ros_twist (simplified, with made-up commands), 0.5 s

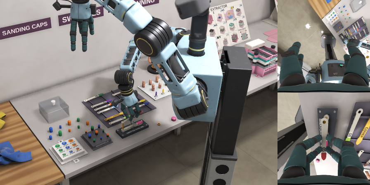R 304 -162 83, -20 1 -98, 65 -75 -14, 7, tips 19 -11 130, 19 12 131, -19 12 131, -19 -11 131. L 454 141 624, 0 0 -100, 0 -100 0, 112, tips 19 66 131, 19 -66 131, -19 -66 131, -19 66 131. Base. Camera 187 1280 1168, 5 -84 -55, -100 -8 3

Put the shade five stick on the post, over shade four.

right_twist: {linear: {x: 0.004, y: 0.003, z: -0.014}, angular: {x: -0.01, y: 0.01, z: -0.08}}
right_gripper: {position: 0.000}
right_thumb: {thumb_x: 0.000, thumb_y: 0.000, thumb_z: 0.000}
right_index: {index_x: 0.000, index_y: 0.000, index_z: 0.000}
right_middle: {middle_x: 0.000, middle_y: 0.000, middle_z: 0.000}
right_ring: {ring_x: 0.000, ring_y: 0.000, ring_z: 0.000}
left_twist: {linear: {x: 0.000, y: 0.000, z: 0.000}, angular: {x: 0.00, y: 0.00, z: 0.00}}
left_gripper: {position: 0.112}
left_thumb: {thumb_x: 0.000, thumb_y: 0.000, thumb_z: 0.000}
left_index: {index_x: 0.000, index_y: 0.000, index_z: 0.000}
left_middle: {middle_x: 0.000, middle_y: 0.000, middle_z: 0.000}
left_ring: {ring_x: 0.000, ring_y: 0.000, ring_z: 0.000}
cmd_vel: {linear: {x: 0.000, y: 0.000}, angular: {z: 0.000}}
